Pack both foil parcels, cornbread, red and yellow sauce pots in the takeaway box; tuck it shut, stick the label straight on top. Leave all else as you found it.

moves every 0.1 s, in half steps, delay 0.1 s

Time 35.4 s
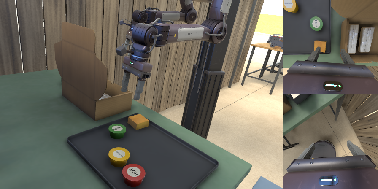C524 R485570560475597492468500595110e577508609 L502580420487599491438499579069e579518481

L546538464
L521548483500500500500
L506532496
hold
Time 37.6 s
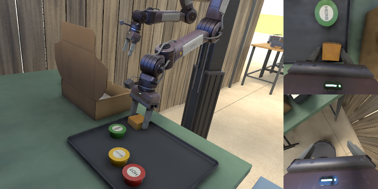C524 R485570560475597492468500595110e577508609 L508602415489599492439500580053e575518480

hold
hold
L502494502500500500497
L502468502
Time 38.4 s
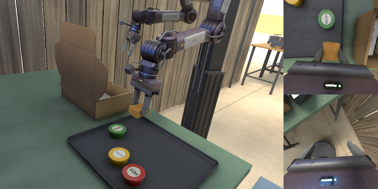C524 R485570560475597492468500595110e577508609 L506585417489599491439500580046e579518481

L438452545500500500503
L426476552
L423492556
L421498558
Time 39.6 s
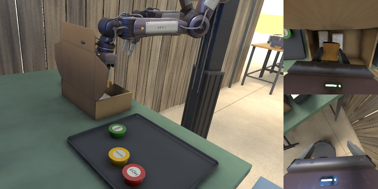C524 R485570560475597491468500595110e577508610 L467579445489599492439500579048e558514475

hold
hold
L502500500500500500509
hold
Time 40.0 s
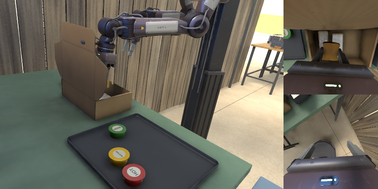C524 R485570560475597492468500595110e577508609 L467579445489599492439500579046e558514475

hold
hold
L500528500
L498558500
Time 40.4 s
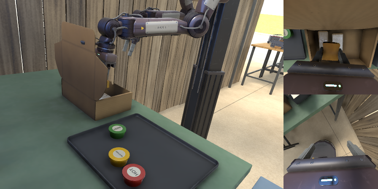C524 R485570560475597491468500595110e577508609 L467582445489599492439500579048e557514476

L498562498
L500552498
L502538500
L502524502500502502516
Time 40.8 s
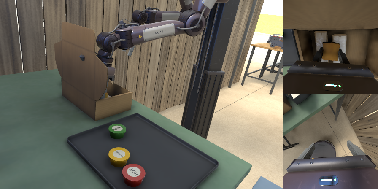C524 R485570560475597492468500595110e577508609 L466594445489599492439500579048e553513477

L502510500
hold
hold
hold
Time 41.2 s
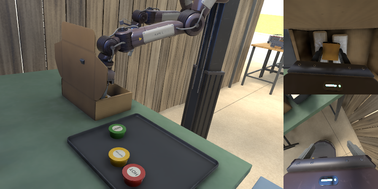C524 R485570560475597491468500595110e577508609 L466595444489599492440499580064e553513477

hold
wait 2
L504468500
L506438500
L522426491498500500500
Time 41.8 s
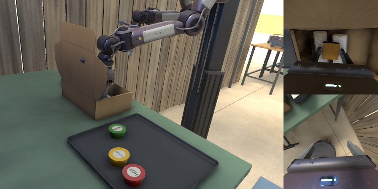C524 R485570560475597492468500595110e577508609 L466591444488599492440499580064e556514477

L543430482498502502500
L567456473496502504500
L584482466496504506500
L590496462496504506500
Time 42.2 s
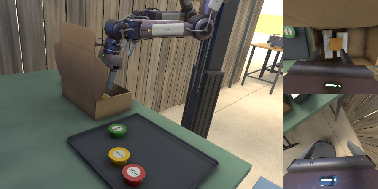C524 R485570560475597491468500595110e577508609 L477579440486598490441500581064e571518477

L590498460494504506500e566506533
L588500462494504506500
L584500466496504506500
L571500471496502504500
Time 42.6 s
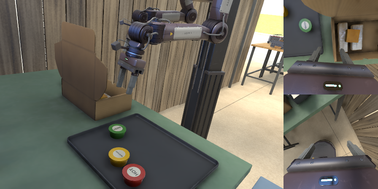C524 R485570560475597492468500595110e577508609 L496578431480597487444499583064e584518487

L553500479496502502500
L527500489
hold
hold
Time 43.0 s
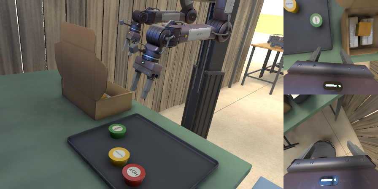C524 R485570560475597492468500595110e577508609 L505578427478597486445500584064e588517491

hold
hold
L504498502
B504502500
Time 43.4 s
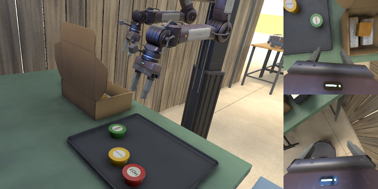C524 R485570560475597492468500595110e577508609 L505578427479597486445500584064e588517491

B514507500
B527514500
L494504492 B535518500
B536518500
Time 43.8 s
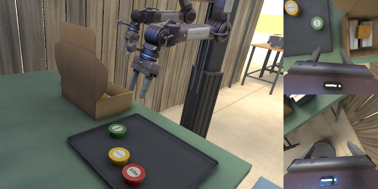C524 R480570555475596491468501595110e569508601 L500577422478596485445500584064e580517482

B529514500
B515507500
hold
hold
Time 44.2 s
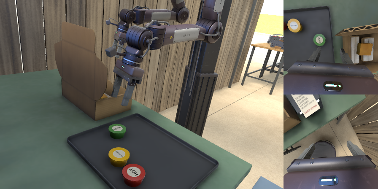C524 R469570544476597492468500595110e563507595 L489580411479597487445500584064e574517477

hold
hold
hold
hold
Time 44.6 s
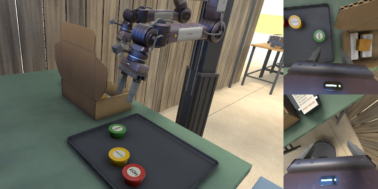C524 R472570547475596491468500595110e563508595 L492578414478597486445500584064e574517476

hold
hold
hold
L523496479500488500500
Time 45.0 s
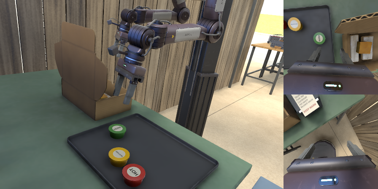C524 R471570546475597492468500595110e563508595 L491578413479597486445500584064e574517477

L538498452500476500503
L535500430500470500500
L526502417500466500504
L520500409500464500500
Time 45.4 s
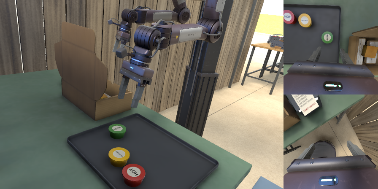C524 R471570546475597491468500595110e563508595 L498578402482597482431500572064e570518474

L518498409498466500500
L518496409498466500500
L518496411500466500503
L516498411500466500500
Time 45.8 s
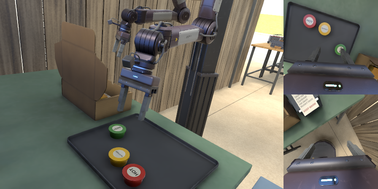C524 R471570546475597492468500595110e563508595 L501578381487597478414500551071e562518463

L516498411498466500500
L518498411498466500500
L518500413498466500503
L514508421498468500500
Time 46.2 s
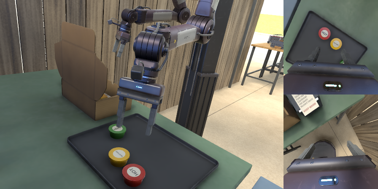C524 R471570546475597492468500595110e563508595 L504579361493597475404500527074e554515449

L513520435500472500500
L508536460500484500500
L503544484
L502528498
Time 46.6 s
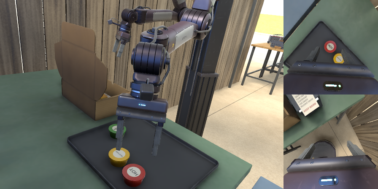C524 R471570546475597492468500595110e563508595 L506585348498597475401500510074e548511439

hold
hold
hold
hold
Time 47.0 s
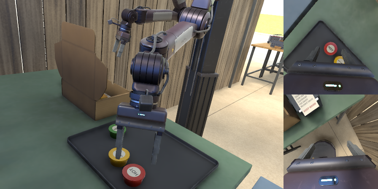C524 R471570546475597492468500595110e563508595 L506588348498597474401500511074e547511439

hold
L500516502
L502536502500500500497
L502544502
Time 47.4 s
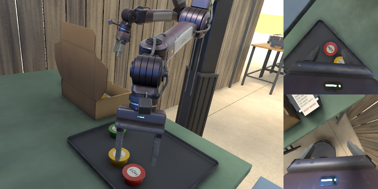C524 R471570546475597492468500595110e563508595 L506592348498597474401500511074e546510438

L502542502
L502536504
L502530504
L502516502
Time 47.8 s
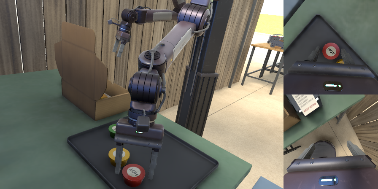C524 R471570546475597492468500595110e563508595 L506601348498597474401500511071e545508434

hold
hold
L502498504500500500497
L500498504500500500496
hold
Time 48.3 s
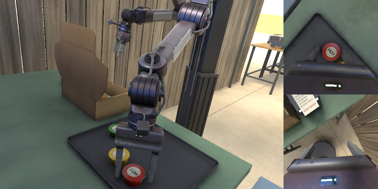C524 R471570546475597492468500595110e563508595 L506601348498597474401500511071e544507434

hold
L502496502500500500497
hold
L502498502498500500497
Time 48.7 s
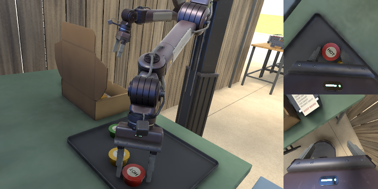C524 R471570546475597492468500595110e563508595 L506601348498597474401500511063e544507434

hold
L502498504500500502497
hold
L500496502500500500497
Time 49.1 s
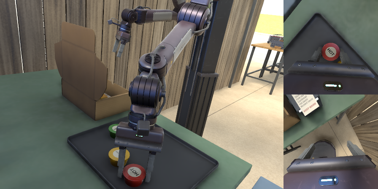C524 R471570546475597492468500595110e563508595 L507602348497597474401500510057e545508434

L500496502
hold
Le508500496
Le518502493
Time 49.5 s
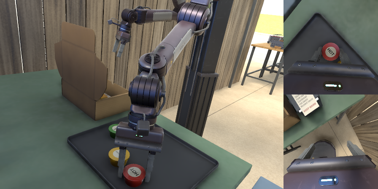C524 R471570546475597492468500595110e563508595 L506601348497597474401500511056e545508434

Le522502491
L502494500e522504491
L502466500e528510503
L500434506e531518521
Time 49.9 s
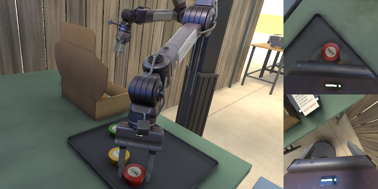C524 R471570546475597492468500595110e563508595 L507599348497597474401500510056e551510434

L499412518
L498408536500502500500
L495426562500510500500
L490454587500520500500
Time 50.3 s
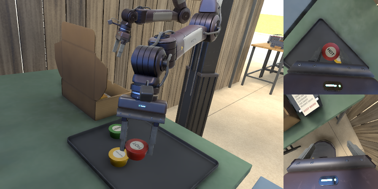C524 R471570546475597492468500595110e563508595 L506581356496596474401500514056e559515443

L489480601500522500500
L489494607500522500500
L489500607500522500500
L489500607502520500500
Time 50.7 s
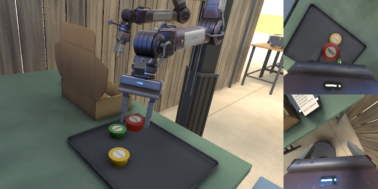C524 R471570546475597492468500595110e563508595 L503578378492596475405500531056e570518458

L489500607502520500500
L487500607500520500500
L481500603500522500500
L473498601500522500500
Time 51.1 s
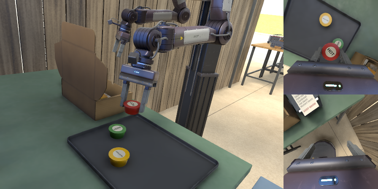C524 R471570546475597492468500595110e563508595 L500578402488596476411500545056e581517465

L460498596500516500500
L450500590500512500500
L440500585502508500500
L432500577502506500500
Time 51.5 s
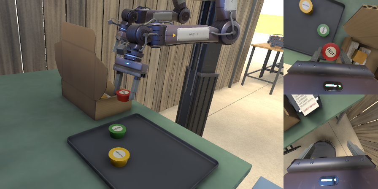C524 R471570546475597492468500595110e563508595 L489578422486597478416500554056e582517459

L425498572500506500500
L423498570500504500500
L421498568500504502500
L421498568500506502500
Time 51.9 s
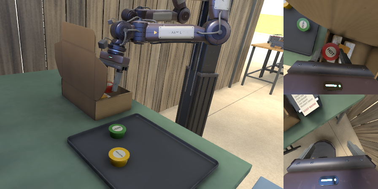C524 R471570546475597492468500595110e563508595 L472579438485596478418500557056e568518454

L421496570502506500500
L421496570502504500500
L421498568500504502500
L423498566500504502500
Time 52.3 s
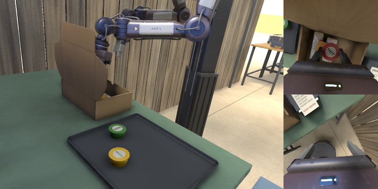C524 R471570546475597492468500595110e563508595 L454579453485596479420500560056e550516458

L439496555500504500500
L456496540500504500500
L479498521
hold
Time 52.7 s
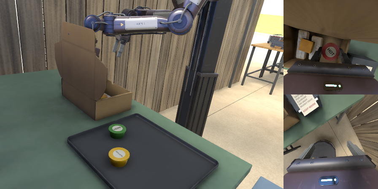C524 R471570546476597491468500595110e563508595 L443578462485596479421501562056e539513462

hold
R502498498
hold
hold
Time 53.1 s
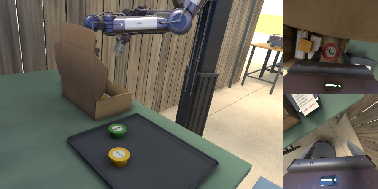C524 R471570546475597491468500595110e563508595 L443578462484596479421500562056e539513462

L502500498
hold
hold
hold
L500526496
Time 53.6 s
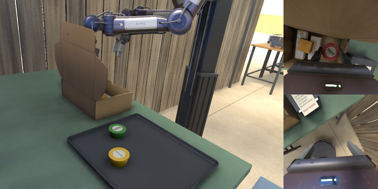C524 R471570546475597491468500595110e563508595 L443579462484596479421500562056e539513462

L498556494
L498568496
L498566496
L500558496
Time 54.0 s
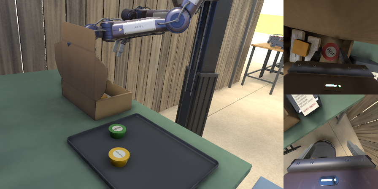C524 R471570546475597491468500595110e563508595 L442591461484597479421501561056e536511466

L502548496
L502532500
L504520500500500502508e488494495
L502508500e494496492
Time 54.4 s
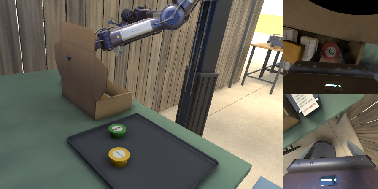C524 R471570546475597491468500595110e563508595 L442601461484596479421500562056e532509467

Le496498496
L502498500502500500500
hold
hold
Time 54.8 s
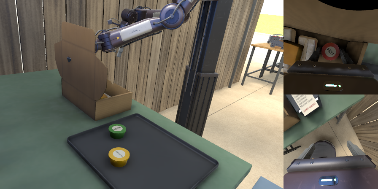C524 R471570546475597491468500595110e563508595 L442602461484597480421500562064e532509467

L504464500
L506428500
L516408495
L527406487
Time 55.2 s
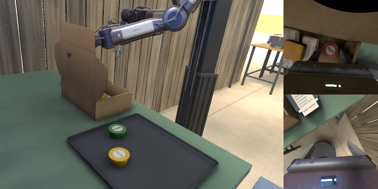C524 R471570546476597491468500595110e563508595 L443591461484597480421500562064e539512464

L548430466
L570460447500504500503
L581484434
L585494430498504498500
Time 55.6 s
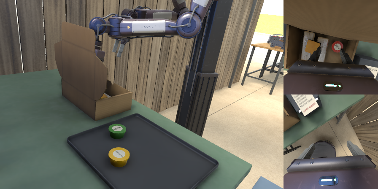C524 R471570546476597491468500595110e563508595 L454578452483597480422499563064e555517456

L585500428
L583500430500502500500
L583500432500504500500
L583500430
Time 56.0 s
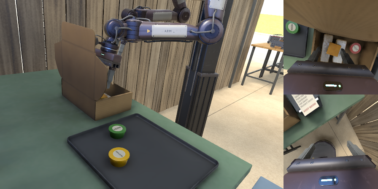C524 R471570546475597491468500595110e563508595 L472578437483597480424500565067e573518456

L581500428500502500500
L577500428500504500503
L566498421
L556498411498504500504
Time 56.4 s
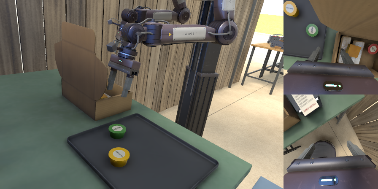C524 R471570546475597492468500595110e563508595 L489578420482597481426500567067e583517465

L544500404
L529500399500502500505
L513500397500504498500
L503500396
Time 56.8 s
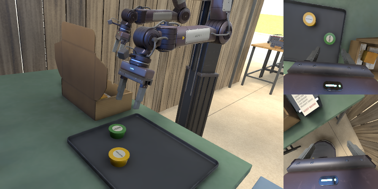C524 R471570546475597492468500595110e563508595 L497578398482597481428500569072e574518466

L497498392500502500500
L495498394500504502500
L497506400498504500500
L498518410498502500503
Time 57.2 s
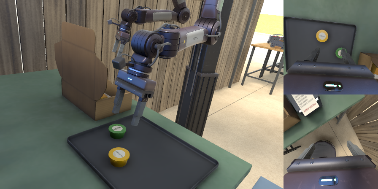C524 R471570546475597492468500595110e563508595 L496579375481597482430499571072e561517453

L499536440
L501546474
L502530494
L502508502498500500503
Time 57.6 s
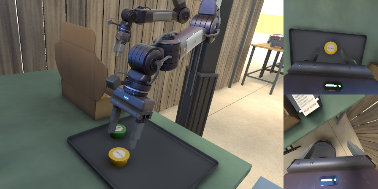C524 R471570545475597492468500595110e563508595 L495588363481597482430500572074e558515444

hold
hold
hold
hold
